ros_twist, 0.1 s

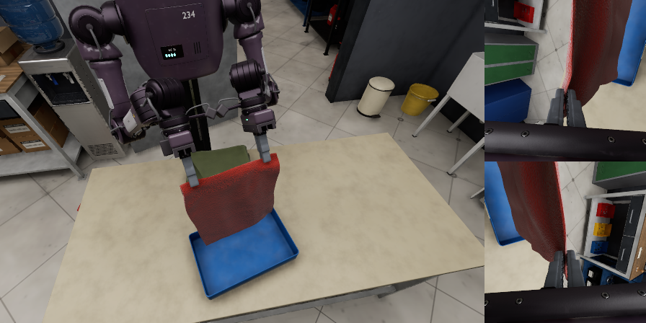R 541 -88 415, 62 1 -79, 79 2 62, 5. L 538 106 414, 62 1 -79, -79 -2 -62, 4. Base. Camera 881 -97 867, -60 24 -77, 38 93 0

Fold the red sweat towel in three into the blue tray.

right_twist: {linear: {x: 0.000, y: -0.008, z: -0.001}, angular: {x: 0.00, y: 0.00, z: 0.00}}
right_gripper: {position: 0.007}
left_twist: {linear: {x: 0.000, y: -0.008, z: 0.001}, angular: {x: 0.00, y: 0.00, z: 0.00}}
left_gripper: {position: 0.000}
cmd_vel: {linear: {x: -0.003, y: -0.004}, angular: {z: 0.00}}
